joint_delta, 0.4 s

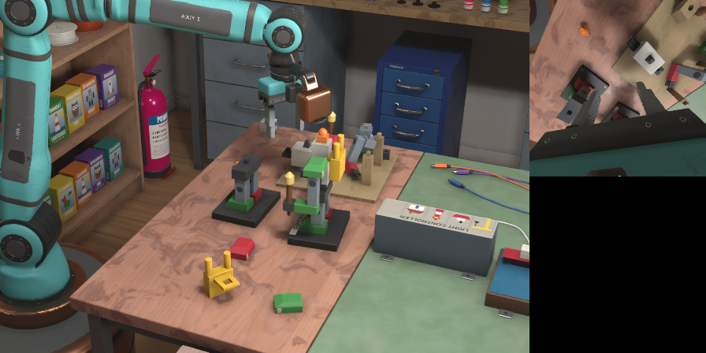R joints 9 4 94 0 81 51, 693 -104 147, 1 -1 -100, 87 50 0, 65. Camera 607 -1789 937, 2 88 -48, 100 -3 0

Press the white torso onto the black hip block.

R448544468503492208500
